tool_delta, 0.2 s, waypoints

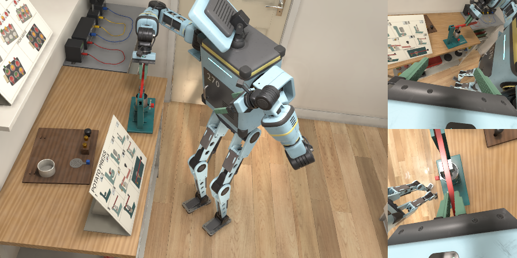R -123 1313 1698, -1 92 -38, -100 -1 -1, 11. L 239 1088 1280, -59 63 51, 62 -5 79, 110. Base. Camera 1533, 7 70 72, 100 -10 0

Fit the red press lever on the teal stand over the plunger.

R504499504499500500489 L500500500 B500500500
